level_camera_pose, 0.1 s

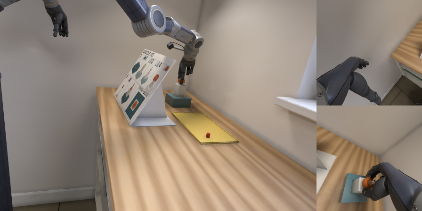R 147 210 1143, 0 100 0, 1 0 100, 31, tips 16 23 125, 24 69 126, 6 69 125, -10 40 66, -22 39 59. L -463 53 1115, 0 100 0, -1 0 -100, 96, tips 15 12 123, 21 -106 124, 4 -106 125, -13 -107 122, -28 -104 102. Base. Camera 1184, 4 30 95, 99 -12 0
R537552536500600500501500600031t500500500i500500500m500500500r500500500l500500500 L384513529500600500499500400096t500500500i500500500m500500500r500500500l500500500 B500500500

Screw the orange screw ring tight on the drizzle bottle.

R537553536500600500497500600015t500510498i499495499m500498499r500500498l501500498
